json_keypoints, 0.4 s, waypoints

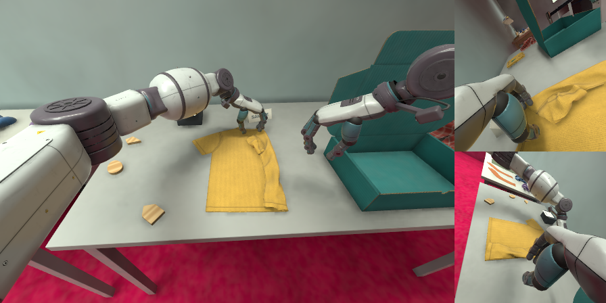R 589 -300 165, -1 -1 -100, 64 77 -1, 30, tips 21 33 154, 29 83 155, 6 83 155. L 892 -175 35, 2 -11 -99, -11 99 -11, 49, tips 22 -23 153, 30 -93 155, 6 -93 155. Base. Head -5 42. Camera 247 -7 492, 74 -7 -67, -9 -100 0
{"right": {"points": [589.8, -298.6, 285.4, 572.7, -319.0, 165.7, 604.7, -280.4, 165.0], "thumb": [20.8, 32.8, 153.5], "index": [29.4, 83.3, 155.0], "middle": [6.0, 83.4, 154.8]}, "left": {"points": [890.0, -161.9, 154.4, 888.3, -140.4, 31.4, 895.8, -209.1, 38.9], "thumb": [21.5, -23.0, 153.2], "index": [29.8, -92.8, 154.9], "middle": [5.7, -93.0, 154.8]}, "base": [0.0, 0.0, 0.000], "head": [-0.089, 0.734]}

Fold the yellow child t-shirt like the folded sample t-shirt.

{"right": {"points": [589.6, -298.9, 285.3, 572.6, -319.2, 165.6, 604.5, -280.7, 165.0], "thumb": [21.0, 32.7, 153.5], "index": [29.3, 83.4, 154.9], "middle": [6.0, 83.5, 154.8]}, "left": {"points": [889.9, -162.1, 150.6, 888.2, -140.3, 27.6, 895.8, -209.0, 34.9], "thumb": [21.8, -23.1, 153.2], "index": [29.7, -93.0, 154.9], "middle": [5.7, -93.2, 154.7]}, "base": [0.0, 0.1, 0.000], "head": [-0.090, 0.732]}
